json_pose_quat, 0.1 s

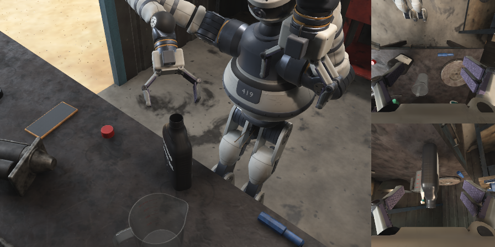R 380 -55 172, 51 61 -60, -77 64 0, 120. L 331 234 347, 0 0 -100, 0 100 0, 120. Camera 886 434 793, -53 -47 -70, -66 75 -1
{"right": {"position": [0.380, -0.055, 0.172], "rotation": [0.404, -0.381, 0.810, 0.189], "gripper": 0.120}, "left": {"position": [0.331, 0.234, 0.347], "rotation": [0.001, 0.000, 1.000, 0.001], "gripper": 0.120}}

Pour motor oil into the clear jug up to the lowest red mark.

{"right": {"position": [0.407, -0.031, 0.158], "rotation": [0.434, -0.371, 0.797, 0.200], "gripper": 0.106}, "left": {"position": [0.332, 0.235, 0.346]}}
